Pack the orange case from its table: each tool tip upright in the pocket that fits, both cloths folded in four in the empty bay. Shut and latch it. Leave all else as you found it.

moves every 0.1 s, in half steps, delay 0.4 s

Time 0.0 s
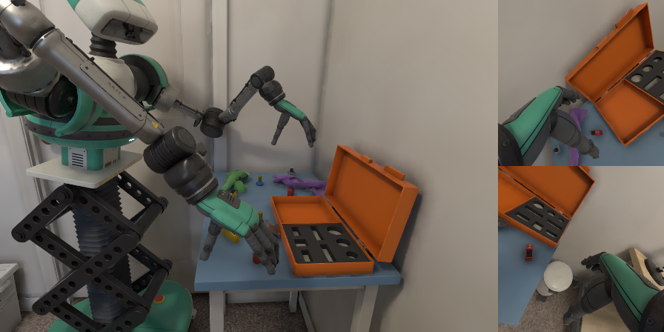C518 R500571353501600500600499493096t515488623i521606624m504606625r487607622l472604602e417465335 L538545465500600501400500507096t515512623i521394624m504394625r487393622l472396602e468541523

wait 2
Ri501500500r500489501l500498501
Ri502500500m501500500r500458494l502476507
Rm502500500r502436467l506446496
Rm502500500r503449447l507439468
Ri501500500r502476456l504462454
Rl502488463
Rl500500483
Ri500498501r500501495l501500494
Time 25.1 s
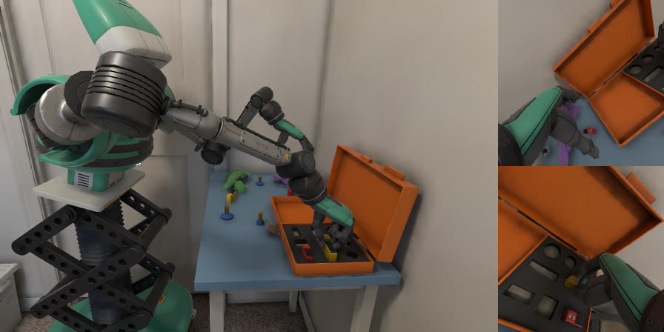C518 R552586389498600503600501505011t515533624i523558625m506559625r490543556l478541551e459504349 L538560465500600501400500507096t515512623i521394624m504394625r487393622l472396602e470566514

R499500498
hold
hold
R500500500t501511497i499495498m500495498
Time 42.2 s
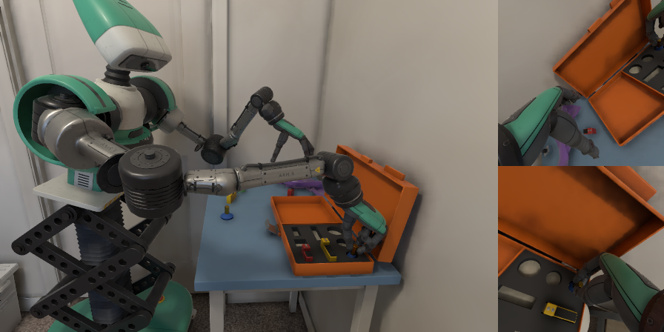C518 R565586385491599511600509499004t515536624i523553625m506557625r490543556l478542551e464537354 L538560465500600501400500507096t515512623i521394624m504394625r487393622l472396602e469566514

R500498500
Rt500506498i500498499m500497499
Rt500502500i500499500m500499500
Rt500499500i500501500m500501500
Rt500498500i500501500m500501500
Rt500498500i500502500m500502500
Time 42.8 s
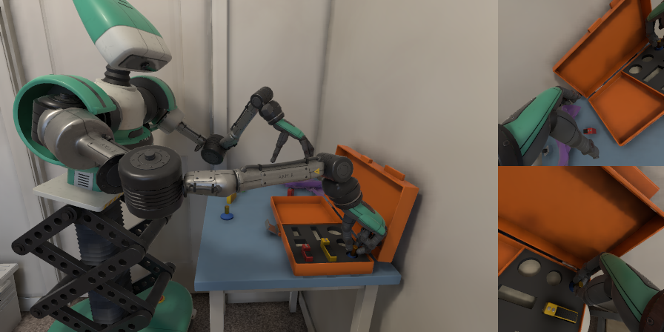C518 R565586385491599511600509499004t515536624i523553625m506557625r490543556l478542551e464538354 L538560465500600501400500507096t515512623i521394624m504394625r487393622l472396602e469566514

Rt500498500i500503500m500502500
Rt500495500i500508500m500506500r500499501l500499501
Rt500493500i500510500m500507500r500499502
Rm500505500r500498506l501498505
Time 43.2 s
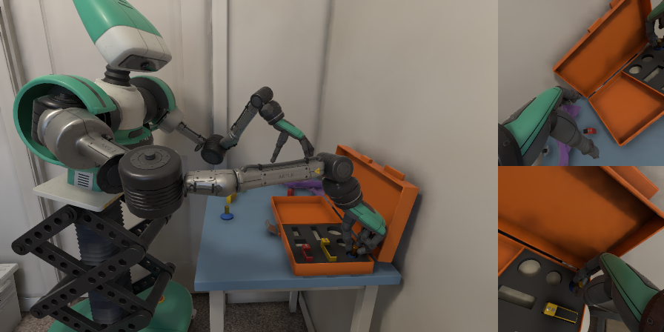C518 R565586385491599511600509499007t515535624i524554625m506559625r490543556l478542551e464537354 L538560465500600501400500507096t515512623i521394624m504394625r487393622l472396602e469566514

Ri500505500r500499504l500499503
Rr500497504l501498506
Rt501500500r500499505
Rl501499504
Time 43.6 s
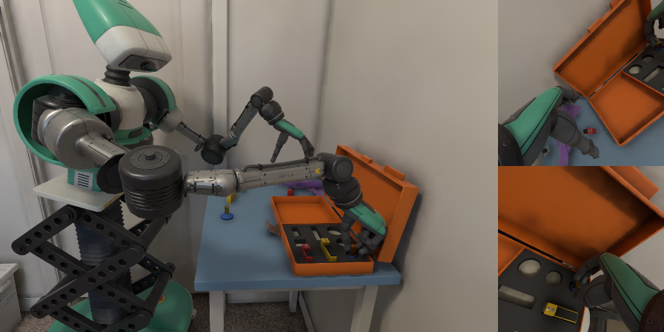C518 R565586385491599511600509499018t514530624i524561625m506564625r490542557l478541551e464537354 L538560465500600501400500507096t515512623i521394624m504394625r487393622l472396602e469566514

hold
hold
R498492501t500497500i500503500m500503500r500500501
R498482501
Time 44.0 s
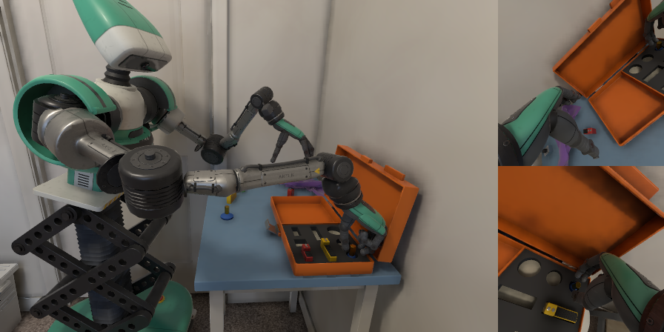C518 R565586385491599511600509499024t515527624i524566625m506566625r490540563l479539557e464538354 L538560465500600501400500507096t515512623i521394624m504394625r487393622l472396602e469566514

R496468501
R493458504499500498500
R481454513495498495500e490480478
R465460524492498494500
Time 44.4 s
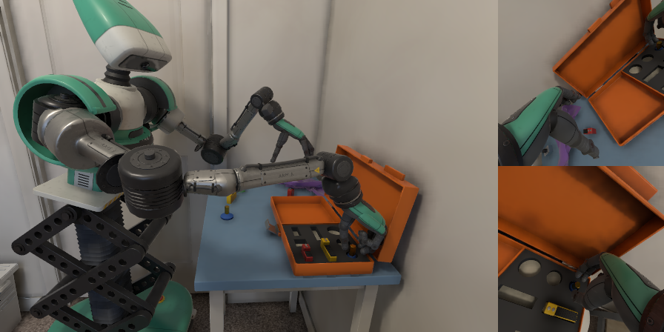C518 R565585385491599511600509499027t515526624i524568625m506568625r490540566l479539559e464537354 L538560465500600501400500507096t515512623i521394624m504394625r487393622l472396602e469566514

R448470537490496492500
R436478546487496491500
R429488552490496492500
R427494552493498496500
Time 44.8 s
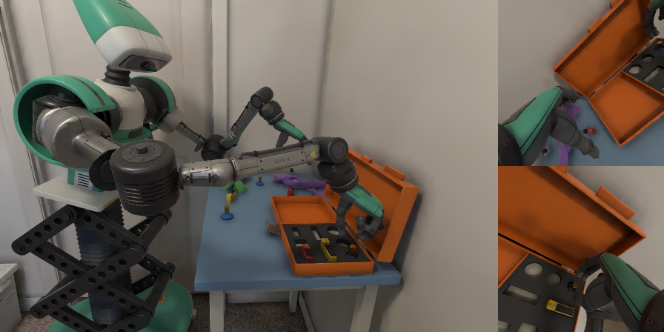C518 R562577387494599508600506499030t515524624i524569625m506569625r490540566l479539559e463534352 L538560465500600501400500507096t515512623i521394624m504394625r487393622l472396602e470566514

R428498550e483498484
R428502550e486496487
R426502550
R424504551
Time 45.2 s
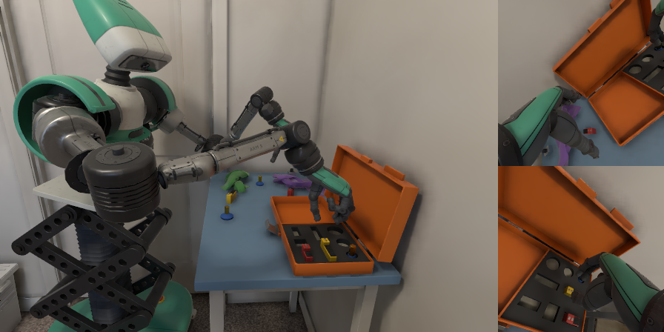C518 R549573397500600501600499501030t515524624i524569625m506569625r490540566l479539559e457534344 L538560465500600501400500507096t515512623i521394624m504394625r487393622l472396602e470566514

R428502550
R428502550
R428502550
R426502550e508502506
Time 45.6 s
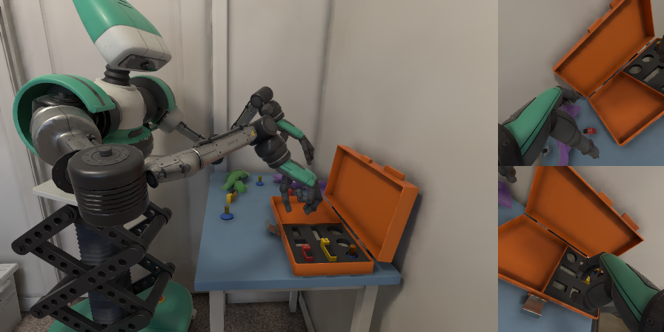C518 R533573407501600500600499501030t515524624i524569625m506569625r490540566l479539559e454533341 L538560465500600501400500507096t515512623i521394624m504394625r487393622l472396602e469566514

R426502550e513500511
R426502550
R428500550
R428502550
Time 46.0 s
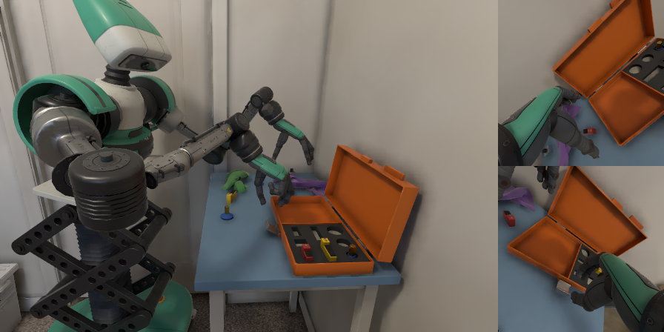C518 R518573418501600500600499501030t515524624i524569625m506569625r490540566l479539559e453535341 L538560465500600501400500507096t515512623i521394624m504394625r487393622l472396602e469566514

R432506547
R439510543
R451518534e517512526
R465526524e511510518
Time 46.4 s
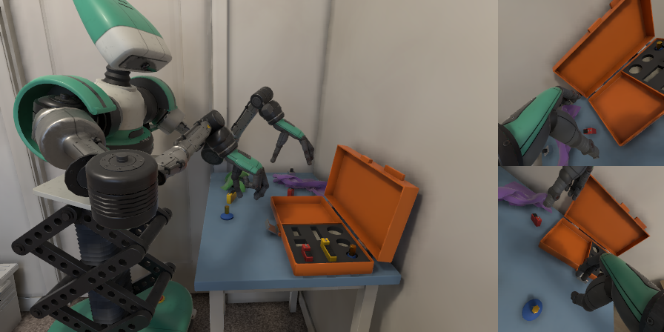C518 R502574429501600500600499501030t515524624i524569625m506569625r490540566l479539559e456536344 L538560465500600501400500507096t515512623i521394624m504394625r487393622l472396602e470566514

R479524514
R489518507
R494510502
R498504501
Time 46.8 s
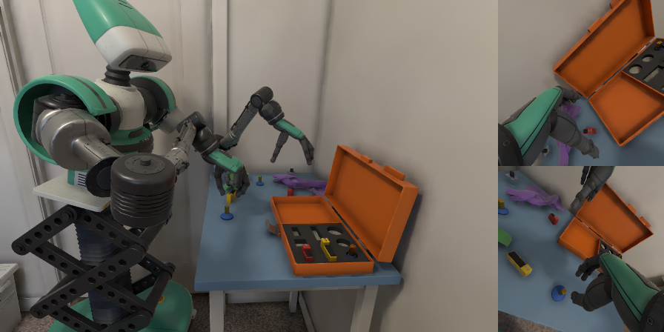C518 R490577437500600500600500501030t515524624i524569625m506569625r490540566l479539559e461540351 L538560465500600501400500507096t515512623i521394624m504394625r487393622l472396602e470566514

hold
hold
R500506500t500502500i500498500m500498500
R500512500t500505499m500498499r500500499
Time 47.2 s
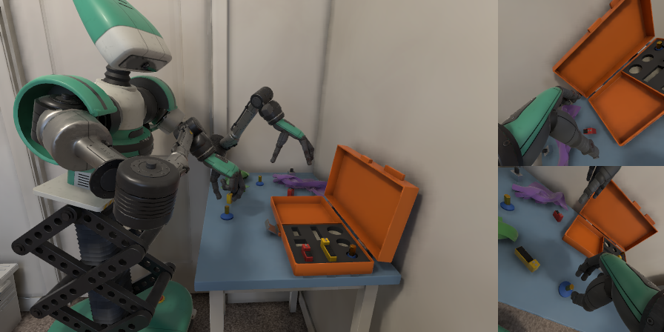C518 R488581438500600499600500501030t515524624i524569625m506569625r490540566l479539559e461541353 L538560465500600501400500507096t515512623i521394624m504394625r487393622l472396602e470566514

R500522500t500502500m500499500r499500500
R501528502
R498528501r500500501
R498526501
R500520500
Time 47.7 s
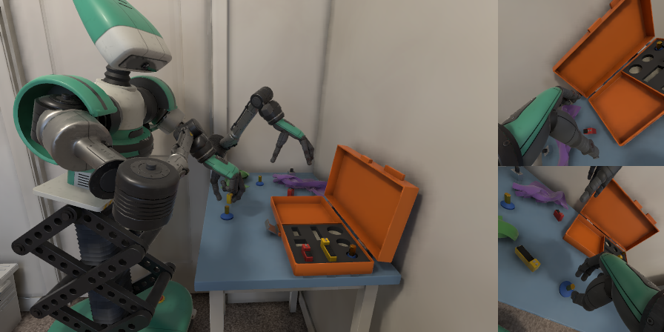C518 R488582438500600500600500501027t515526624i524568625m506568625r490540566l479539559e461542352 L538560465500600501400500507096t515512623i521394624m504394625r487393622l472396602e470566514

R500514500
hold
hold
hold
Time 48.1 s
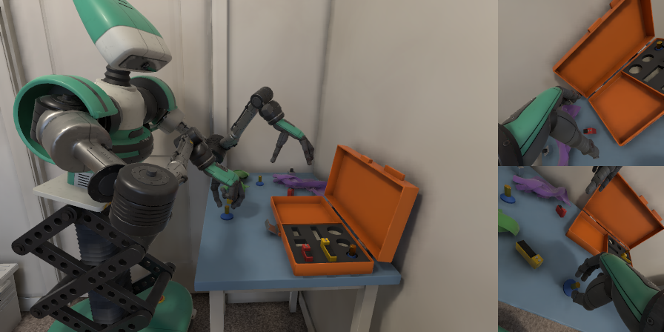C518 R488588439500600499600500501026t515526624i524567625m506568625r490540566l479539559e460545352 L538560465500600501400500507096t515512623i521394624m504394625r487393622l472396602e470566514

hold
Rt500503500i500498500m500497500
Rt500505500i500495500m500495500
Rt500505500m500495500
Rt500504500i500495500m500495500
Rt500504500i500495500m500495500
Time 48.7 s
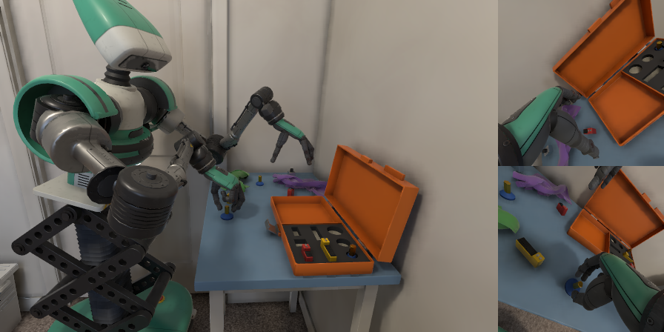C518 R488590439500600499600500501026t515526624i524567625m506568625r490540566l479539559e460546352 L538560465500600501400500507096t515512623i521394624m504394625r487393622l472396602e470566514

Rt500504500i500495500m500495500
Rt500504500i500495500m500495500
Rt500505500i500495500m500495500
Rt500499500i500495500m500500499
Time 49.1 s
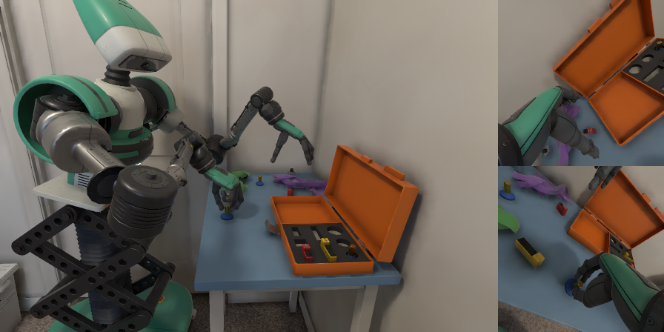C518 R488590439500600499600500501015t515532624i524562625m506562625r490540566l479539559e460546352 L538560465500600501400500507096t515512623i521394624m504394625r487393622l472396602e470566514

Ri500494500
Rt500505498i499499499m500496498r500500499
Rt501512497i499498498m500494498r500500498l500501498
Rt501509498m500495499r500500497l500500497
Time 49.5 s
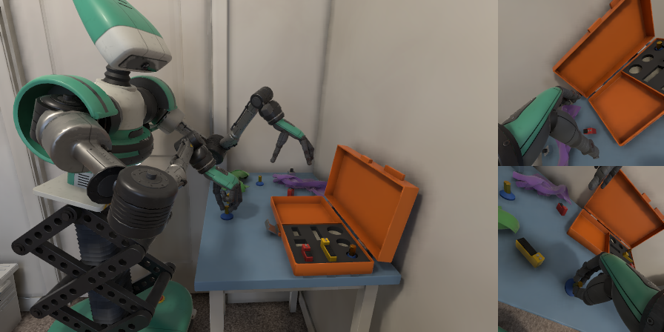C518 R488590439500600500600500501007t515535625i524556626m506558626r490540566l479539559e460546352 L538560465500600501400500507096t515512623i521394624m504394625r487393622l472396602e470566514

Rt500508498i499497499m500495499r500500497
Ri499496499m500494498r500500497l500500498
Rr500500497l501501498
Rt500508498r500500497l501501498
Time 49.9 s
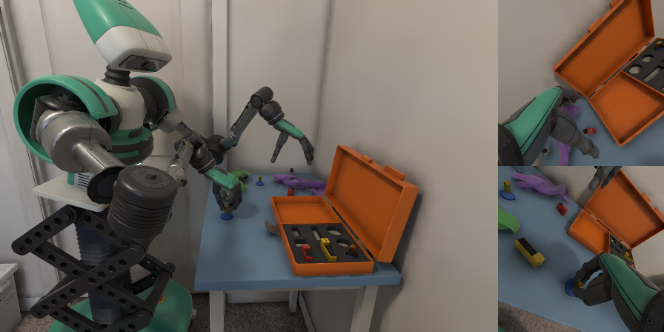C518 R488590439500600499600500501006t515535624i524555625m506557625r490540565l479539558e460546352 L538560465500600501400500507096t515512623i521394624m504394625r487393622l472396602e470566514

hold
R500490500i499497499r500501498l500501498
R500478500
R502462499
R505452497m499495498r499501498l500500499e508474498
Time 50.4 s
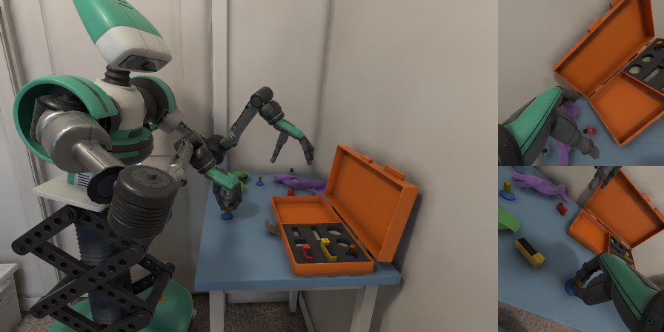C518 R488590439500600499600500501005t515535625i524554625m507557626r490540561l479540555e460546352 L538560465500600501400500507096t515512623i521394624m504394625r487393622l472396602e470566514

R521452492
R538462486
R559478480
R576488474
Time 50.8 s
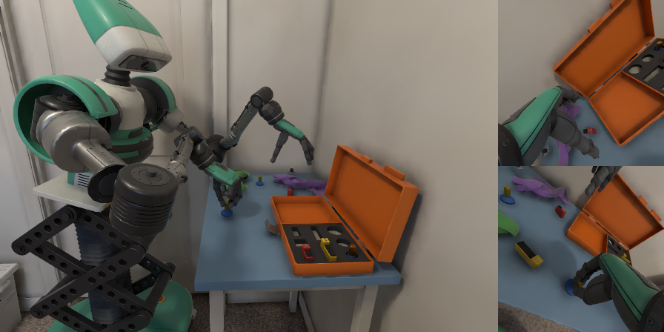C518 R488585438500600500600500501005t515536625i524554625m507557626r490541559l479541553e460544353 L538560465500600501400500507096t515512623i521394624m504394625r487393622l472396602e470566514

R583494470
R585496469t499509498m500494498r500501499e495486489
R586498471t499510497m500494497l500501499e500486494
R586498471m500493497
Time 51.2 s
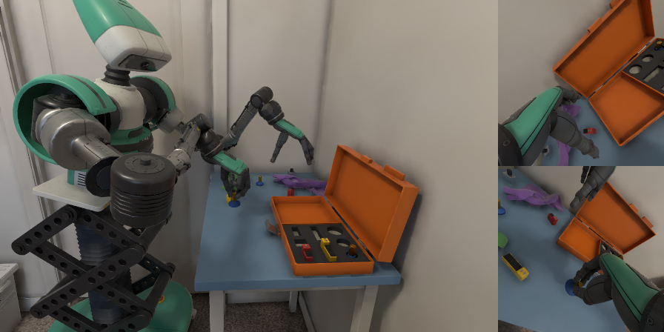C518 R496577436500600499600500501004t515536625i523554625m506556625r490541558l478541552e461539351 L538560465500600501400500507096t515512623i521394624m504394625r487393622l472396602e469566514

R585498469r500501499
R585496469
R584496472
R584496472e512492515
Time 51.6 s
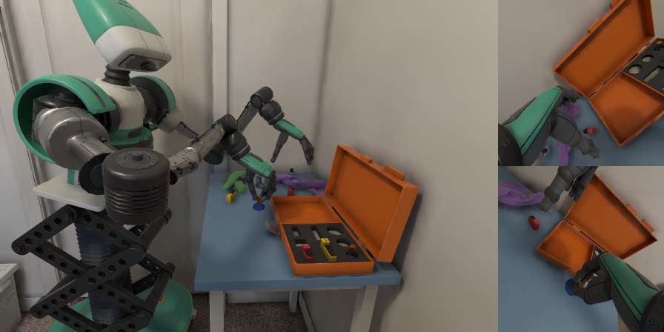C518 R514576429499600499600501501004t515536625i523554625m506556626r490542557l478541552e460537349 L538560465500600501400500507096t515512623i521394624m504394625r487393622l472396602e469566514

R586496471e515490519
R585498469e518492522
R584498472e520494528
R582500472
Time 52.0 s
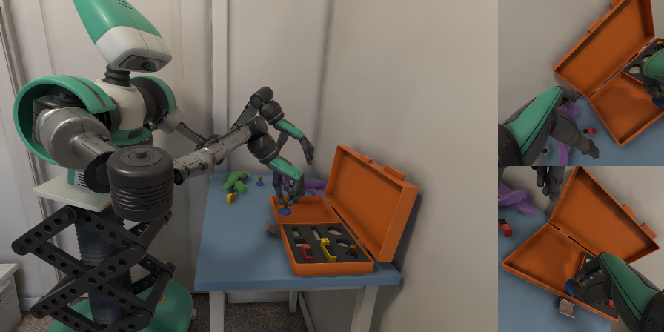C518 R532576423499600500600501501004t515536625i523554625m506556626r490543556l478542551e462536351 L538560465500600501400500507096t515512623i521394624m504394625r487393622l472396602e470566514

R569502478
R549512483
R529518490
R514524496
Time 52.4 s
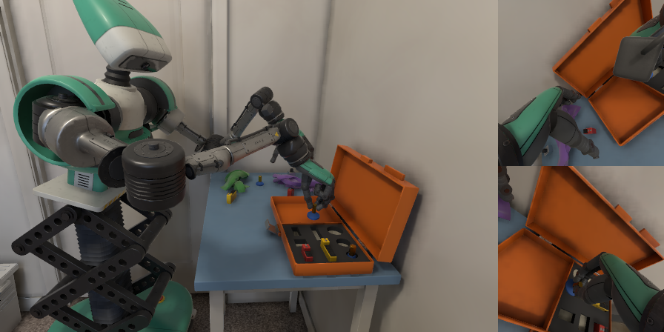C518 R551576416499600500600501501004t515536625i523554625m506556626r490543556l478542551e466534356 L538561465500600501400500507096t515512623i521394624m504394625r487393622l472396602e470566514

R504522499t499508497i500498499
R500514500t498507498m499494497
R498506501
R498502501r500500501
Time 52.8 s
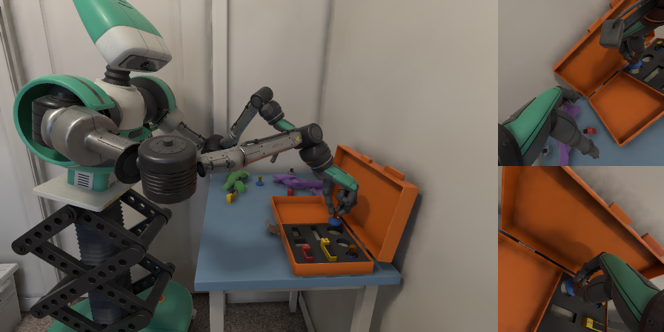C518 R562578413499600500600501501004t515536625i523554625m506556626r490543556l478542551e469534362 L538560465500600501400500507096t515512623i521394624m504394625r487393622l472396602e470566514

hold
hold
hold
R500500500503500503500
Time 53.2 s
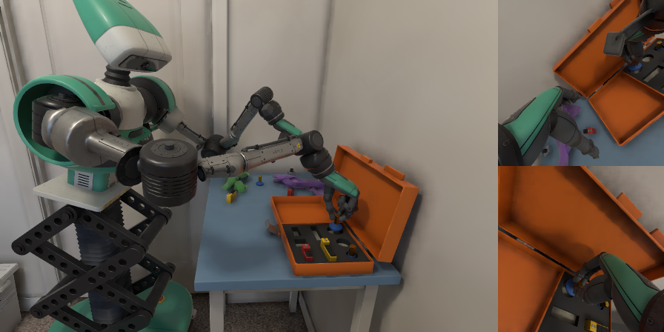C518 R563581412500600500600500501004t515536625i524554625m506556625r490543556l478542551e469536362 L538560465500600501400500507096t515512623i521394624m504394625r487393622l472396602e470566514

R502500499506500507500t499508497
R502502499506500509500
R503502497507500511500t499509497m500494497r500500499
R503502497507500513500
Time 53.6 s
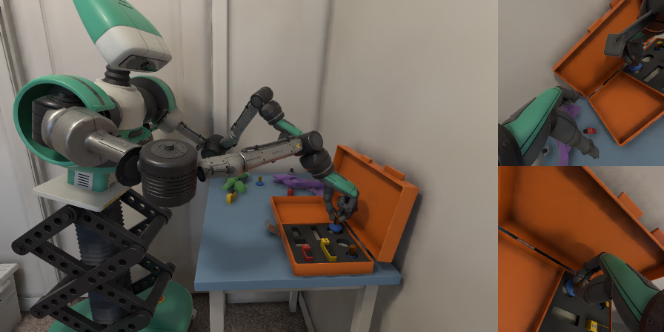C518 R563581412500600500600500501004t514536625i524553625m506556625r490543557l478542551e468536362 L538560465500600501400500507096t515512623i521394624m504394625r487393622l472396602e470566514

R503502497507500513500m500493497
R504502499507500511500
R502502499504500507500
R500500500503500503500m500493496r500501499
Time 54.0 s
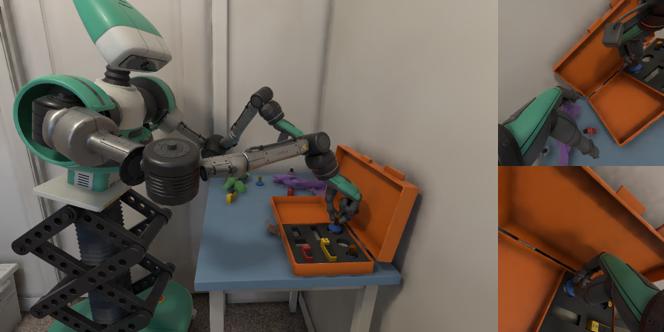C518 R563582412492600505600508501004t515536624i524554625m506556625r490543557l478542551e469536364 L538560465500600501400500507096t515512623i521394624m504394625r487393622l472396602e470566514

R500500500
hold
Rt500510497
hold
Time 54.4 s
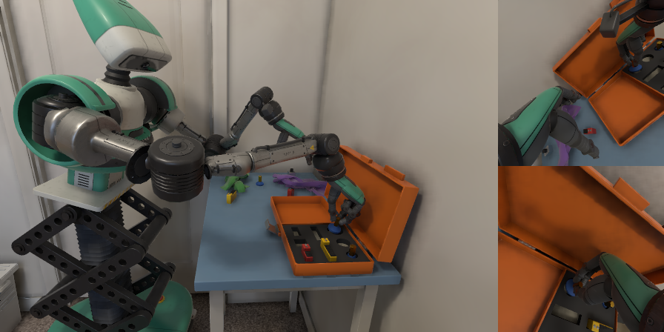C518 R563583412485599509599514502004t515536624i524554625m506556625r490543556l478542551e471536367 L538560465500600501400500507096t515512623i521394624m504394625r487393622l472396602e470566514

hold
hold
R498500501
R498504501
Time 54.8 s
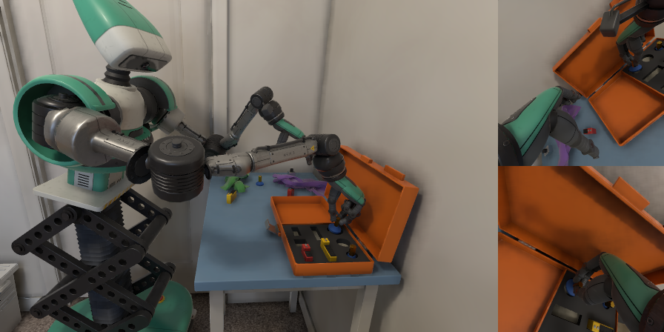C518 R563583412485598510599515502004t515536624i524553625m506556625r490543556l478542551e471536367 L538560465500600501400500507096t515512623i521394624m504394625r487393622l472396602e470566514

R498506501
R500504500
R501502502
R501502502
hold
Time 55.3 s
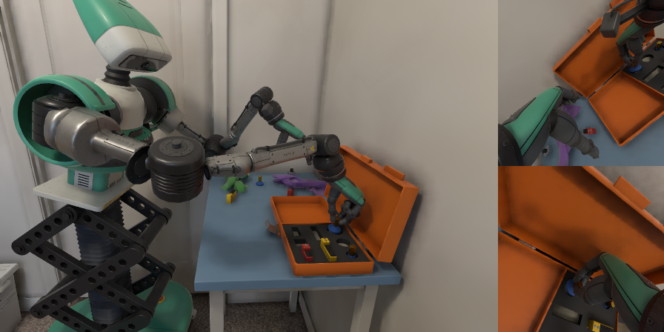C518 R563583412485598510599514502003t515536624i524554625m506556625r490543556l478542551e471536367 L538560465500600501400500507096t515512623i521394624m504394625r487393622l472396602e470566514

hold
hold
R498500501
R498502501
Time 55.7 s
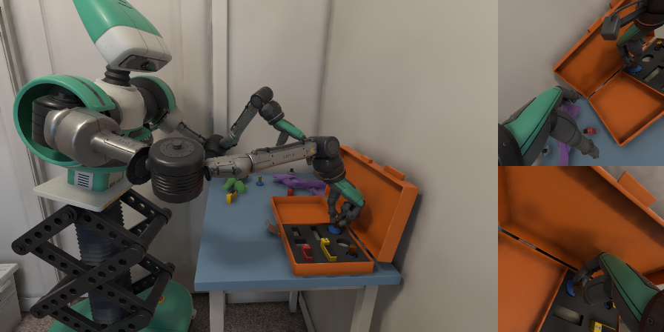C518 R563584412485598510599515502003t515536624i524554625m506556625r490543556l478542551e471536367 L538560465500600501400500507096t515512623i521394624m504394625r487393622l472396602e470566514

R498506499
R500506500
R500506500
R498504501
hold
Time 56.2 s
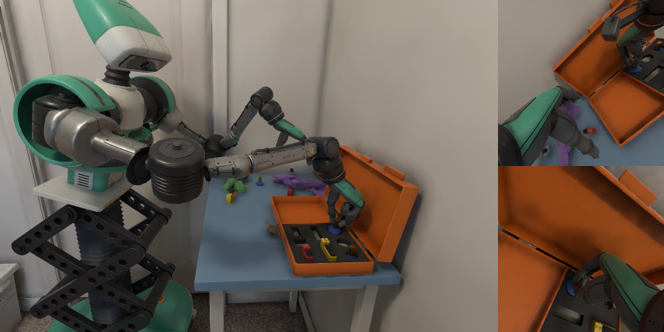C518 R563584412485598510599514502003t515536624i524554625m506556625r490543556l478542551e471537367 L538560465500600501400500507096t515512623i521394624m504394625r487393622l472396602e470566514

R500500500
hold
Rt499508498m499494498
Rt499505499i500499500m500496499
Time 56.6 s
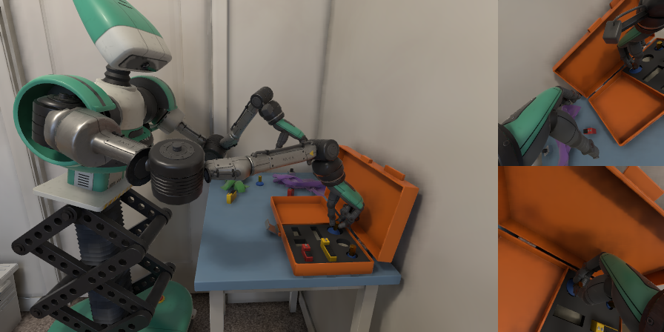C518 R563586412485598510599514502003t515536624i524554625m506556625r490543556l478542551e470537367 L538560465500600501400500507096t515512623i521394624m504394625r487393622l472396602e470566514

Rt500502500m500499500
Rt500500499i500501500m501500500
Rt500499500i500502500m500501500
Rt500499500i500503500m500502500
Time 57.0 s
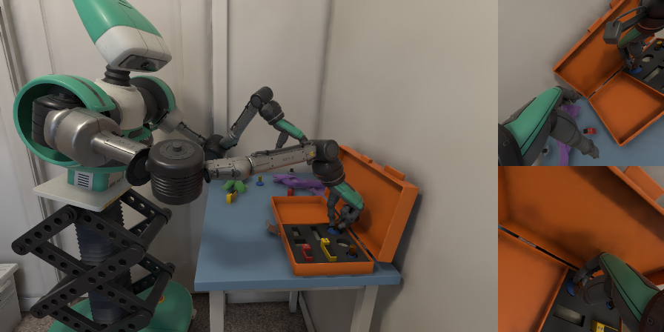C518 R563586412485598510599514502003t515536624i524554625m506556625r490543556l478542551e470537367 L538560465500600501400500507096t515512623i521394624m504394625r487393622l472396602e470566514

Rt500498500i500503500m500503499
Rt500495499i500507500m500506499r500499501l500499501
Rt500492499i500509500m500508500r500500503l500500503
Rt500494500r500499504l501498505
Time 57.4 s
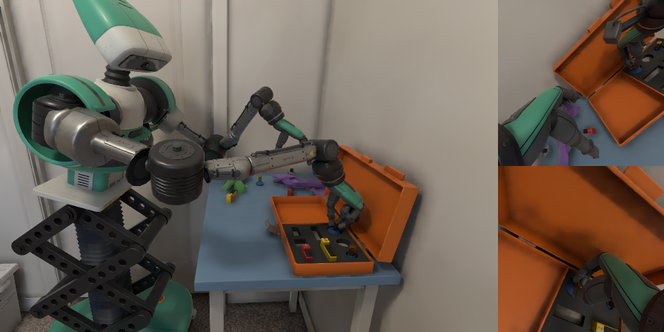C518 R563586412485598510599514502006t515534625i524554625m507557625r490543556l478542551e470537367 L538560465500600501400500507096t515512623i521394624m504394625r487393622l472396602e470566514

Rt500497500i500505500r500497505l500499503
Rr500498506l501498504
Rt500501500r500500503
Rr500501503l501499503
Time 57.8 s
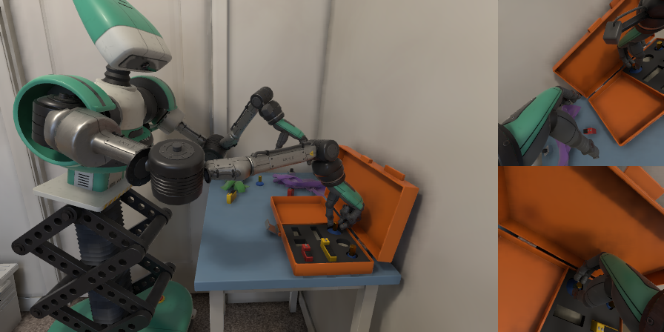C518 R563586412485598510599514502017t515530624i524561625m507563625r490543557l478541552e470537367 L538560465500600501400500507096t515512623i521394624m504394625r487393622l472396602e470566514

Rr500500502
Rl500500502
R498498501
R498490501
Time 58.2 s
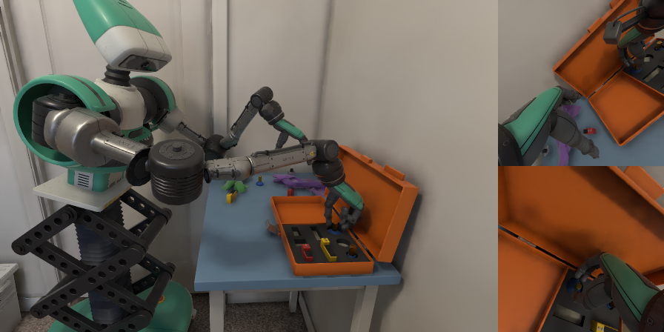C518 R563586412485598510599514502024t515527624i524566625m507566625r490541564l479539557e470537367 L538560465500600501400500507096t515512623i521394624m504394625r487393622l472396602e470566514

R498480501
R496466499
R491458496498498499500e498478484
R477458490494496493500
R461464484493492489500
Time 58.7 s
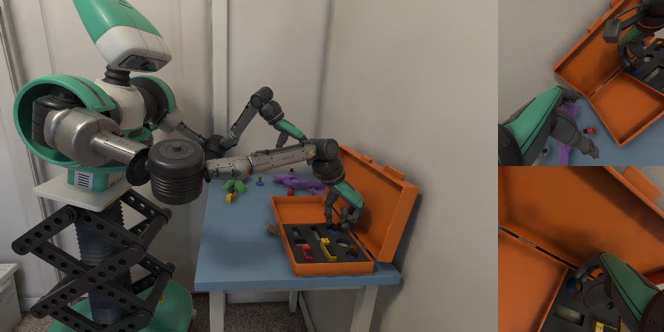C518 R563585412485598510599515502024t515527624i524566625m507566625r490541565l478539560e470537367 L538560465500600501400500507096t515512623i521394624m504394625r487393622l472396602e470566514

R447474471492490486500
R438486460492488484500
R435494449492484486500
R437500440496482493500
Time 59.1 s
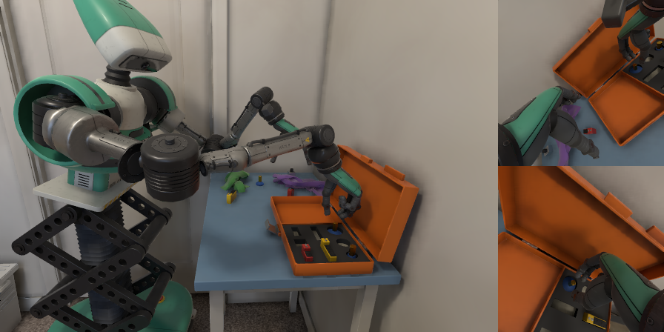C518 R560577411489599506599511504024t515527624i524566625m507566625r490541566l478539560e469534362 L538560465500600501400500507096t515512623i521394624m504394625r487393622l472396602e470566514

R440504431499482498500
R444506428500482500500e428490438
R445506425501482502500e428484445
R445504425501482502500
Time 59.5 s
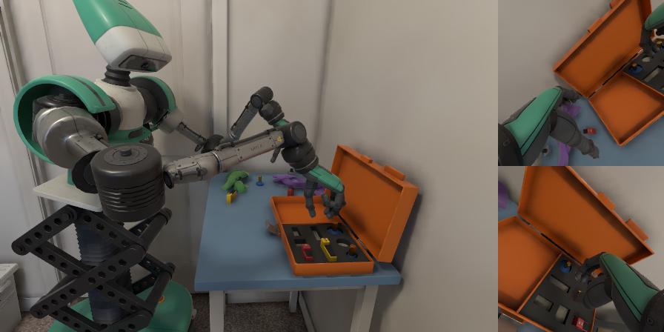C518 R547574401500600500599500513024t515527624i524566625m507566625r490541566l478539560e458534346 L538560465500600501400500507096t515512623i521394624m504394625r487393622l472396602e470566514

R448506427501482502500
R453504432501484502500
R464504450501488502500
R475502467501492502500
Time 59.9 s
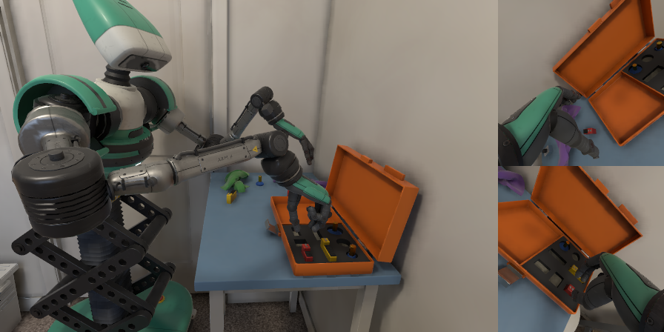C518 R535575386501600500597499526024t515527624i524566625m507566625r490541566l478539560e443533333 L538560465500600501400500507096t515512623i521394624m504394625r487393622l472396602e470566514

R488502485
hold
hold
R500498500
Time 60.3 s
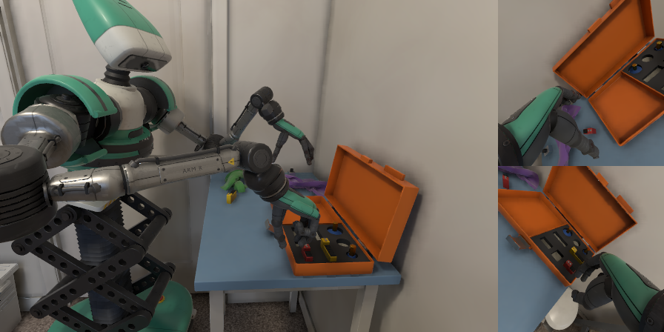C518 R526576373501600500593500536024t515527624i524566625m507566625r490541566l478539560e429530325 L538560465500600501400500507096t515512623i521394624m504394625r487393622l472396602e469566514

hold
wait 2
R500498500
hold
hold
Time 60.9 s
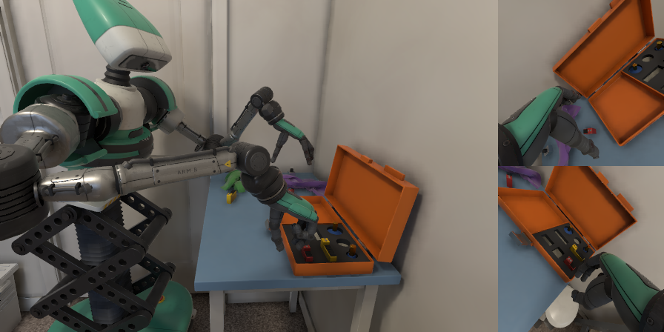C518 R525576372500600500593500537024t515527624i524566625m507566625r490541566l478539560e427530325 L538560465500600501400500507096t515512623i521394624m504394625r487393622l472396602e470566514

hold
R500492500 L498492501e498498492
R498474501499500498500e495498503 L498476501499500498500e492486484
R498456501e494496508 L498456501e487466481
R496448501e495490512 L496446499e485452481
R498448501e498486515 L498448501e485450483
R500456500500500500500e498488515 L500456500e485454483
